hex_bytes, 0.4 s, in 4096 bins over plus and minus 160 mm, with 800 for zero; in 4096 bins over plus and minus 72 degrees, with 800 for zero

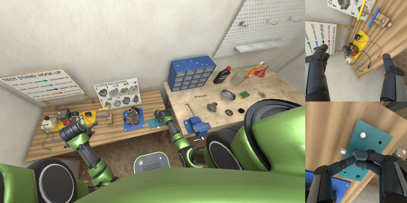R 59 975 395, 0 100 0, 66 0 -75, 0, tips 0 -9 130, 12 9 132, -12 6 130. L -457 686 235, -46 65 61, 39 76 -51, 126, tips 0 75 145, 12 -74 147, -12 -74 147. Base. Head -12 58. Camera 1834, 0 85 53, 100 0 0

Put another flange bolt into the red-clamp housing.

7FB804750800800800FF1800800800800800800800800800800800800800800800000800800800800800800800800800800800800800800
